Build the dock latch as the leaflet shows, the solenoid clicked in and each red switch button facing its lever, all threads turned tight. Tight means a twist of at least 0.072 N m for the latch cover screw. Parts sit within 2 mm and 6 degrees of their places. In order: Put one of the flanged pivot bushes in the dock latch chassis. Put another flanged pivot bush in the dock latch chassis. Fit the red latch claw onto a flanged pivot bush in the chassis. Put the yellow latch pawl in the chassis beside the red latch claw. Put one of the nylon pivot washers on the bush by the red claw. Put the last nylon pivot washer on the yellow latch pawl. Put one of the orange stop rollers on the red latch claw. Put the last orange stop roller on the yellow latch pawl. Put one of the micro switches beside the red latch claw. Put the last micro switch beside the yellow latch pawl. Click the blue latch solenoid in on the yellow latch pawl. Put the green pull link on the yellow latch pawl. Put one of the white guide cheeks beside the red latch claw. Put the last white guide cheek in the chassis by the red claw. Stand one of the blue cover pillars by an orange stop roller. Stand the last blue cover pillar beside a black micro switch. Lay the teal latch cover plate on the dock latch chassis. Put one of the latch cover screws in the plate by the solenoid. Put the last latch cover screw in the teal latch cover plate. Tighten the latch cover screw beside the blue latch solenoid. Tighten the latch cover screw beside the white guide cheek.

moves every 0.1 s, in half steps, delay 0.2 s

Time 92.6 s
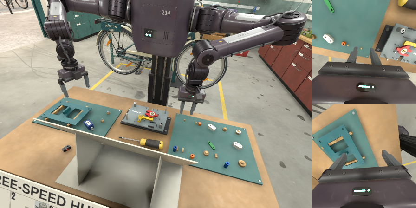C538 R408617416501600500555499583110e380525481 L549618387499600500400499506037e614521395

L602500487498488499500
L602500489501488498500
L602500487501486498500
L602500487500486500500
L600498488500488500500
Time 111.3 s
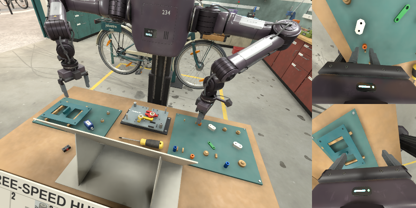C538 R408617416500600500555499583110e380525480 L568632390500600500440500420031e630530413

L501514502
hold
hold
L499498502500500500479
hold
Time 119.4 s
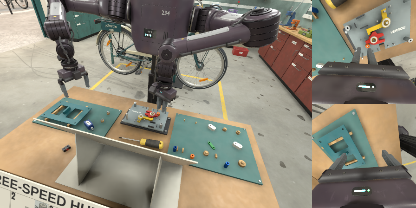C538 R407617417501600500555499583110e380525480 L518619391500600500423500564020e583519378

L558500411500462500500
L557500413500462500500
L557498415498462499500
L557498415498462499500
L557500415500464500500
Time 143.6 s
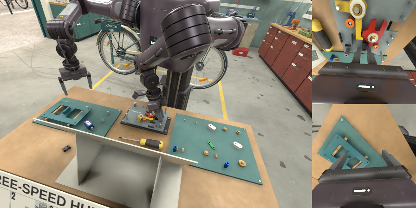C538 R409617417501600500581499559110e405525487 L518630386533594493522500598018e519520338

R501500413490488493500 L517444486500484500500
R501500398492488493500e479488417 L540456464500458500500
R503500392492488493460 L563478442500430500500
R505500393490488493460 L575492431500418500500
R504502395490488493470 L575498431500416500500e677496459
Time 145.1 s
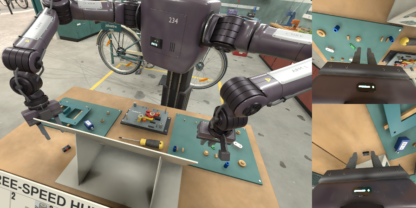C538 R410626350521596482566500575041e404527431 L560618341503595531401499514018e622527344

R499500504e501500496 L528496454467492499500e523502534
L518496468470496497500e519498527
L509496484482498499500
hold
hold
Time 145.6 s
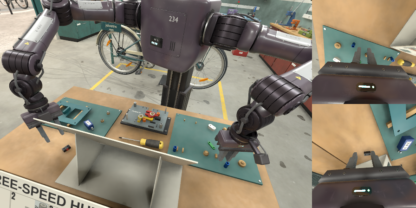C538 R410627349521596482566500575041e404528430 L571617326500600503400500498018e633532358

hold
hold
hold
R499498504
R496498505 L498500506
hold
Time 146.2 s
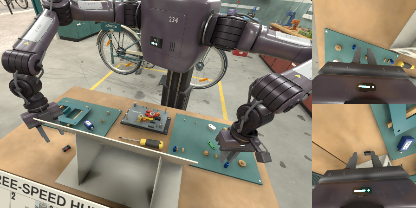C538 R410627349521596482566500575041e404528430 L571617326500600500400500498018e634532359

R499500504 L499498504
hold
hold
R511508499500498500500
R522518496500494500500
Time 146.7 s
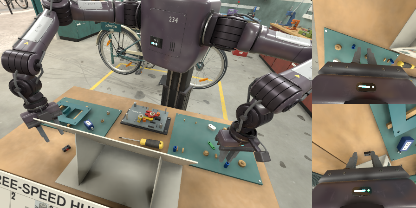C538 R410627349521596482566500575041e404528430 L570617326500600500400500498018e634532359

R531526493500492500500
R534532491500492500500
R526534491
R514532496499498502500
R509524498
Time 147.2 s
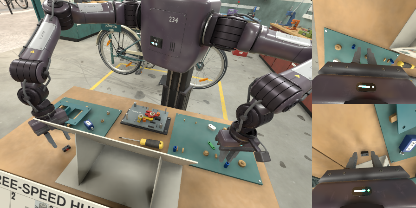C538 R417634347522596483561500579041e406531426 L570617326500600500400500498018e634532359

R504514501
R499506502
hold
hold
R501498502500500500481
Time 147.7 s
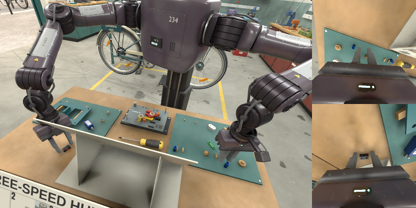C538 R418639346521596483561500579041e407534423 L570617326500600500400500498018e634532359

hold
hold
hold
hold
hold
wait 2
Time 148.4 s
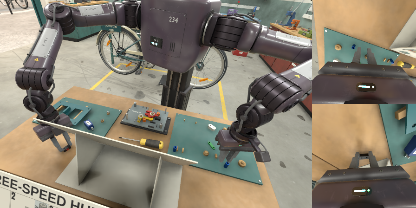C538 R418639346521596483561500579027e407534423 L570617326500600500400500498018e634532359

R496488505
R491476508
R477462514e493474510
R470450524
R482440545
R503438568
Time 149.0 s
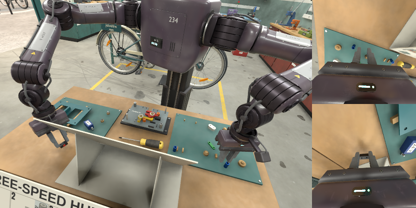C538 R415633348521596483561501579027e406531426 L571617326500600500400500498018e634532359

R529444578501496498500
R552454578501492498500
R571470571500488500500e493484550
R584484561500486500500e496488534
R594492549501484498500
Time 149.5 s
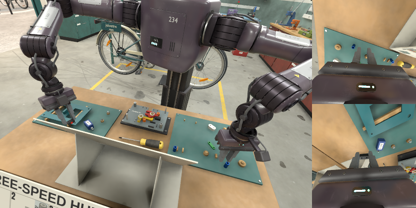C538 R421618366522596484558501582027e400523445 L570617326500600500400500498018e634532359

R601494539501482498500
R603496531500482500500
R605498525500482500500
R604498521501482498500e512496447
R606498517501482498500
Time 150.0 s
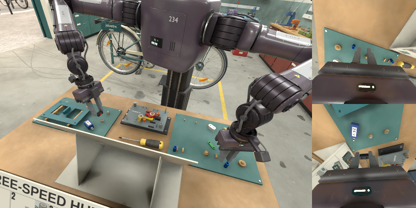C538 R448617377524596487544501590027e400522448 L570617326500600500400500498018e633532359

R606498515500482500500
R602500514500482500500
R588510514500486500500
R569522512500488500500
R539530508
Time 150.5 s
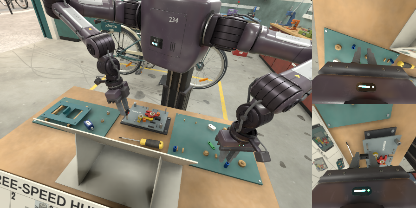C538 R477617381526596492528500596027e404522431 L571617326500600500400500498018e634532359

R511534503
R499526504499500498500
R496516505e500504500
R498506501
hold
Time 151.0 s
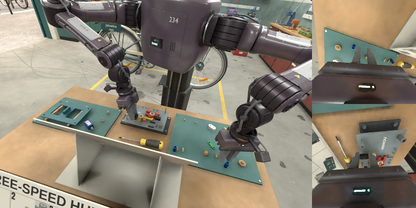C538 R485625382527596494524500597027e408528422 L570617326500600500400500498018e633532359

hold
hold
R499500504
hold
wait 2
R498504506
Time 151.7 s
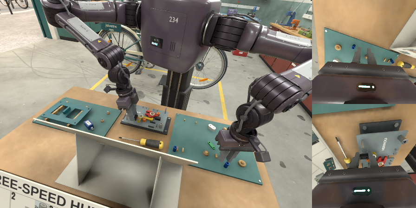C538 R485625382527596493524500597027e408528422 L570617326500600500400500498018e633532359

R495510509
R495510509500502500500
R498508506
R499506504
R499506502
hold
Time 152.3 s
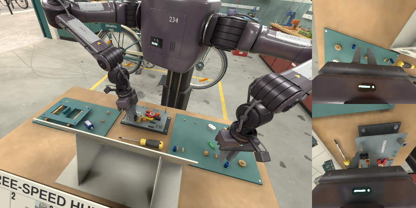C538 R484628383527596493525500597027e408529423 L570617326500600500400500498018e633532359

hold
hold
R499502502
R500500500
hold
R502500501
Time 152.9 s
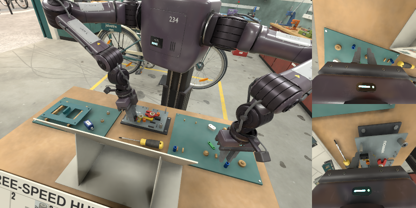C538 R484628383527596493525500597027e407529423 L571617326500600500400500498018e633532359

hold
hold
R501500504
R498500506
hold
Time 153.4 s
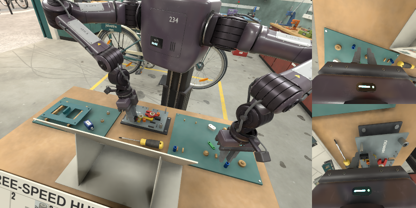C538 R484628383527596493525500597027e408529422 L571617326500600500400500498018e633532359

R497498503
R498498501
R498500499
R500500500
hold
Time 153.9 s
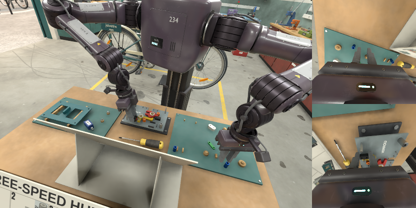C538 R484628383527596493525500597027e408529423 L571617326500600500400500498018e633532359

hold
R499500504
R499502504
hold
R499502502
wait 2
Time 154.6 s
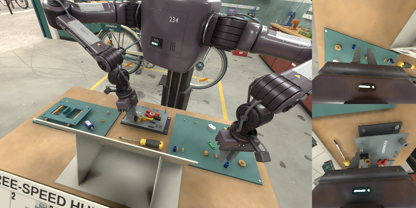C538 R484628383527596493525500597027e408530423 L571617326500600500400500498018e633532359

hold
R499502504
R499506504
R499508502
R499506502500500500510
R499502504500500500505
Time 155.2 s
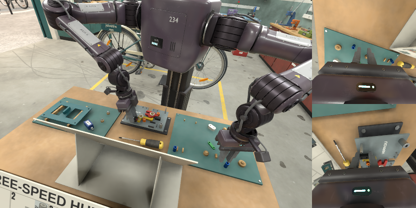C538 R484629383527596493525500597027e408530422 L571617326500600500400500498018e633532359

hold
hold
hold
R499500502
hold
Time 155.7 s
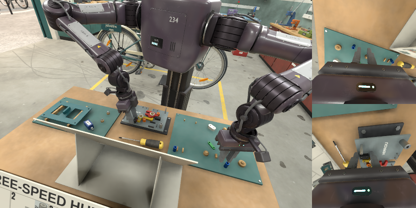C538 R484630383527596493525500597037e408531422 L571617326500600500400500498018e633532359

hold
hold
hold
R499488504
R499476504499500502500
R495460503501500511500
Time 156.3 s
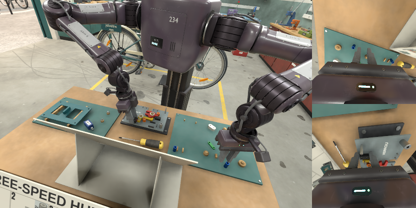C538 R484630383527596493525500597032e408531422 L571617326500600500400500498018e633532359

R485448500504502520508
R454456495508512523500e514448481
R421472491508522523500
R401486489508526523500
R395496489509528519500
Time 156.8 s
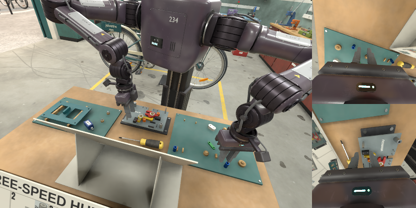C538 R479620382514599496529500596032e410522419 L571617326500600500400500498018e633532359

R396500486505530512500
R400500485503530505500
R402500487501528502500
R408502487500526500500e484498539
R422512489498524499500e490500528
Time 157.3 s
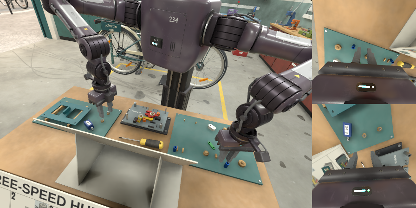C538 R451618378500600500554500584040e406518427 L570617326500600500400500498018e633532359

R442524493498518501500e494512513
R470530497499510502500
R490532499
R499524502
R501514502
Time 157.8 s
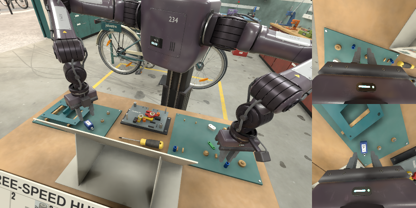C538 R433623375500600500569500573040e403520434 L570617326500600500400500498018e634532359

hold
hold
hold
R498510508
R497522511
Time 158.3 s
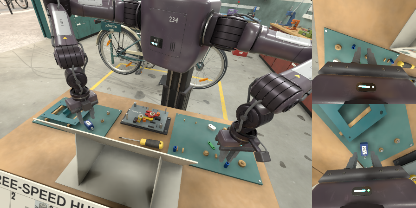C538 R433627375499600500569500573040e403522433 L571617326500600500400500498018e634532359

R497528510
R498528506
R499522504
R499514504
R501506502
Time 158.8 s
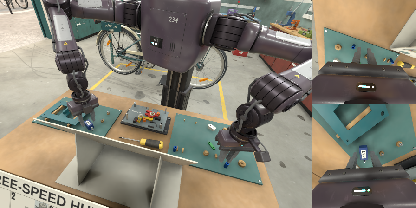C538 R432633376499600500569500573040e403525433 L570617326500600500400500498018e634532359

hold
R499500502
R499500502501500498474
hold
hold
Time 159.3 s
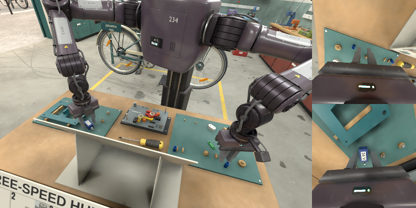C538 R432635376499600500569501573040e403526432 L570617326500600500400500498018e634532359

hold
hold
hold
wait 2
R499488502
R499472502
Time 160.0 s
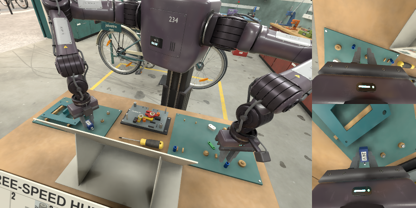C538 R432635376500600500569500573025e403526432 L570617326500600500400500498018e634532359

R499452502e500470506
R501434504500498500500
R506426502500488500500
R512428495500476500500
R522454490500456500500
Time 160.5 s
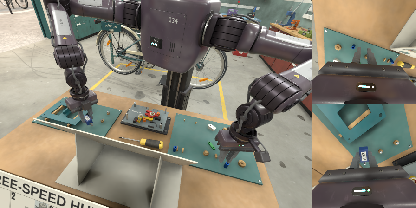C538 R432625376500600500568500573025e403521435 L570617326500600500400500498018e634533359

R532482484500438500500
R537496482500430500500e519484458
R537498482500428500500
R536500484500430500500
R536500484498430499500
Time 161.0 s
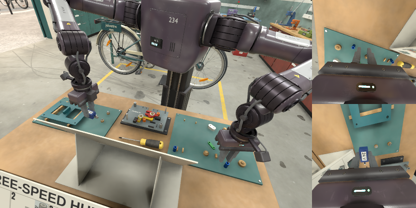C538 R439615372500600500528500596025e406514430 L570617326500600500400500498018e634533359

R536498484498430499500
R536498484498430499500e525484464
R536498484500428500500
R534498483500430500500
R536498484498430499500
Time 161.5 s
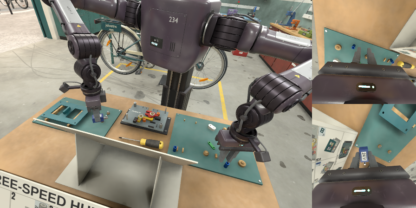C538 R449615367500600500461500592025e411511421 L570617326500600500400500498018e634533359

R534498483498430499500
R534498483500430500500e534484464
R536498484500428500500e536482465
R536498484500428500500e534484469
R536498484500430500500
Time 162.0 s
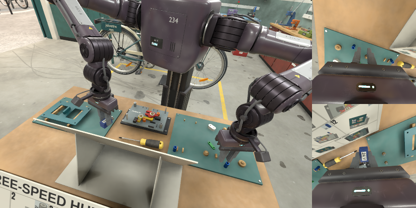C538 R459615361500600500412500547025e419507411 L570617326500600500400500498018e634533359

R536498484498430499500
R534498483498430499500
R534498483500430500500
R534498485500430500500
R534496485500432500500e545484476
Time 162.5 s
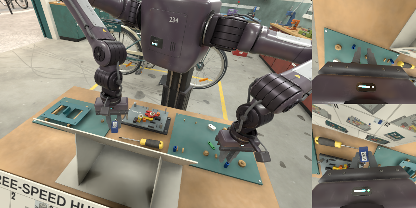C538 R469615356500600500402500480025e429503403 L571617326500600500400500498018e634532359

R532496484500436500500e544484478
R529498488500446500500e537490482
R521498492500458500500e529492488
R514498496498470499500
R509498498499482498500
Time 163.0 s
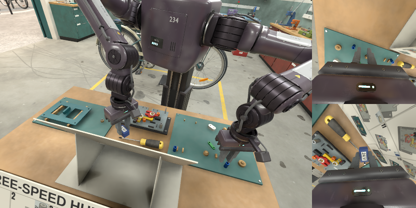C538 R478615351500600500432500427025e440500397 L571617326500600500400500498018e633532359

R504498501500492500500
hold
R499498504500500500500
hold
B499499501
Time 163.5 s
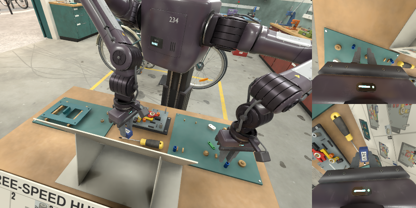C538 R481615350500600500444500417025e443499396 L570617326500600500400500498018e633532359

B494495510
B484487525
L502496509498500499500 B473478542
B465471555
B460467562
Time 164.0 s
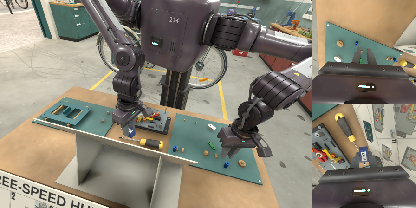C538 R485616352500600501449501414025e443499397 L576618333500600501400500493018e636532367

B459465564
B461467560
B468473551
B477480538
B487489522
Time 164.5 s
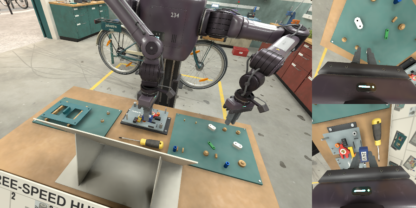C538 R502615374500600500470500405025e451499406 L595617376500600500405500470018e645532420

hold
hold
hold
hold
hold
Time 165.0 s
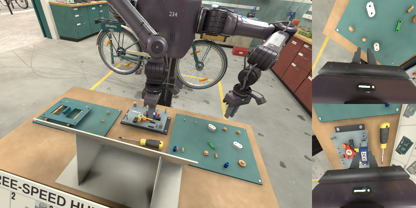C538 R505616377500600500475500403025e454499409 L598618384500600500406500465018e646532437

hold
hold
hold
hold
R501512498
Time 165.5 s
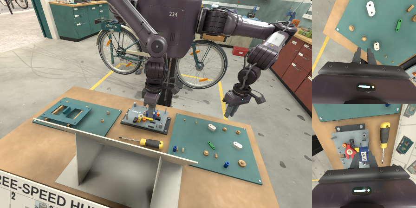C538 R505615378500600500475500403025e453499409 L597617385500600500406500465018e646532437

R501526496
R501534498
R499532502
R499524504
R499512502
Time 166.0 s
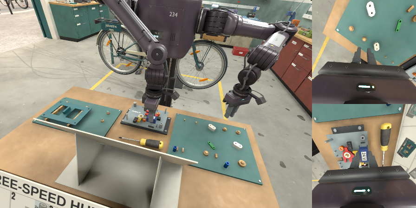C538 R505621377500600500475500403025e455502407 L598617385500600500406500465018e646532437

R499504502
hold
hold
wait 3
R501504502
R503508503e502518494
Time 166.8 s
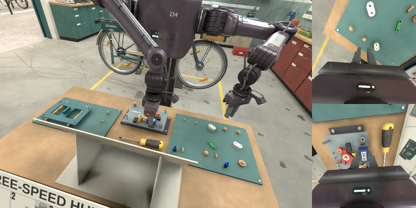C538 R505624377500600500475500403025e456505406 L598617385500600500406500465018e646532437

R501510504e498524493
R499508504e495520494
Re497512497
hold
hold
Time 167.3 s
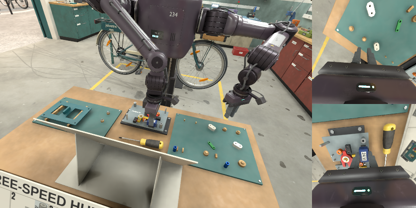C538 R506627377500600500475500403025e455509405 L598617385500600500406500465018e646532437

hold
R499502502
R499506502
R497508503
R497510503
R497514503
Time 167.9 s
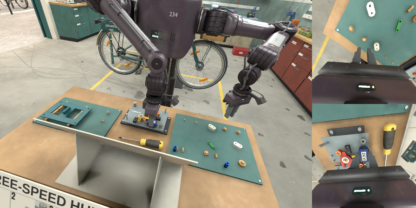C538 R506628377500600500475500403025e455510405 L598617385500600500406500465018e646532437

R497518503
R497524503
R497528503
hold
hold
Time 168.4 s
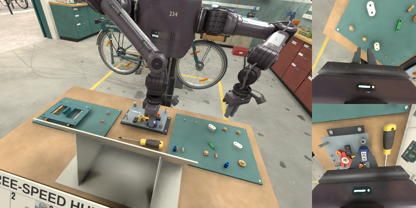C538 R506628377500600500475500403025e455510404 L598617386500600500406500465018e646532437

R497518503
R497510503 L498498499
R497502503
R497496503
R497494503
hold
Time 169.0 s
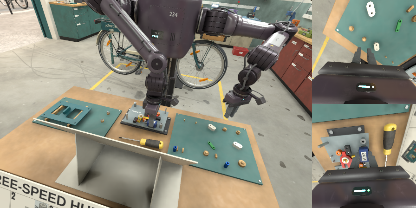C538 R506628377500600500475500403025e455510405 L598617385500600500406500465018e646532437

hold
R498496501
R498498501500500500511
hold
hold
hold
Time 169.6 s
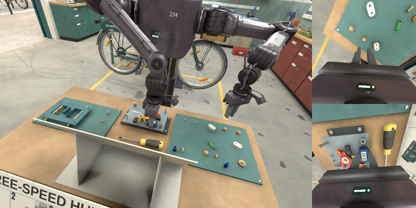C538 R506628377500600500475500403025e454510405 L598617385500600500406500465018e646532437

R499500504
hold
hold
hold
R499488502 L490498491500500500508
